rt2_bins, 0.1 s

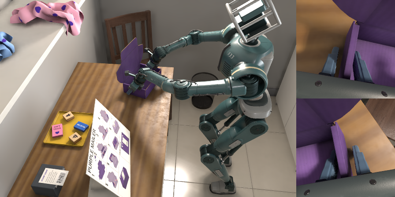R 606 -217 844, 49 -18 -85, -34 -94 0, 28. L 677 4 846, 50 -17 -85, -33 -95 0, 28. Base. Camera 374 1310 2009, 11 -73 -68, -99 -12 -2

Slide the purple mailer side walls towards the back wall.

0 125 129 142 128 128 128 189 123 131 148 127 127 129 189 128 128 128
